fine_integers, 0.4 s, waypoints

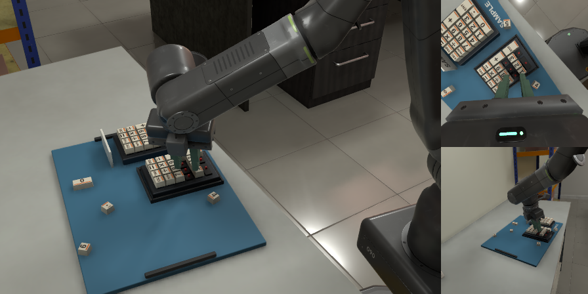R 489 -251 69, -13 -23 -97, -87 50 0, 23. Base. Camera 697 492 685, -28 -75 -60, -94 35 -1
48926,-25058,6947,14513,-25187,1952,2254,0,0,0

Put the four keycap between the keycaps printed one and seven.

45341,-20290,5469,6713,-28027,937,2254,-5,4,-1
